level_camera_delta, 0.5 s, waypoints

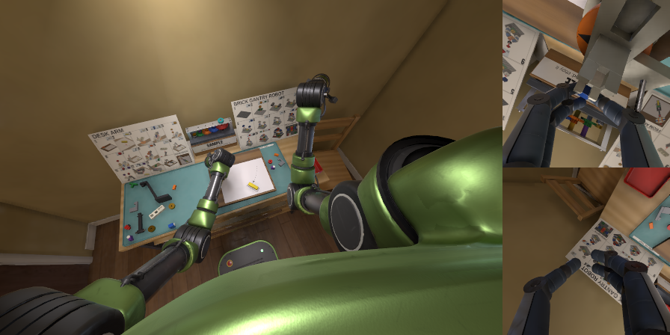R 263 482 620, 19 81 55, -54 55 -64, 15, tips 0 -16 145, 12 15 146, -12 15 147. L -199 779 531, -10 65 75, -84 35 -41, 5, tips 0 12 145, 12 -14 147, -12 -7 145. Base. Camera 891, 0 87 50, 100 0 0

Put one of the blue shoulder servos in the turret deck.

R500501500500500500501t500501500i500500500m500499500 L500506501502502497495t500495498i500511496m500500500 B500500500
